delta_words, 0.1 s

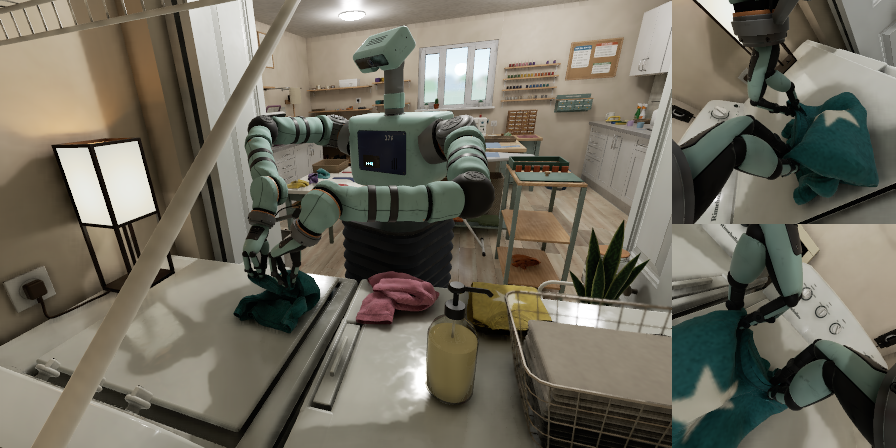R -202 372 680, -1 100 -1, -38 -1 -92, 0, tips 13 28 104, 18 39 104, 4 39 105. L -125 360 628, 0 100 0, 99 0 -13, 0, tips 12 -31 105, 18 -43 106, 2 -41 107. Base. Camera 470, -2 35 94, 100 6 0

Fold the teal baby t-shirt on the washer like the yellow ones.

R up 27 away 2 tipaway 0t503524490i497485492m500492495 L right 1 up 25 away 2 tipleft 1t503471487i498519491m502511494 B500500500
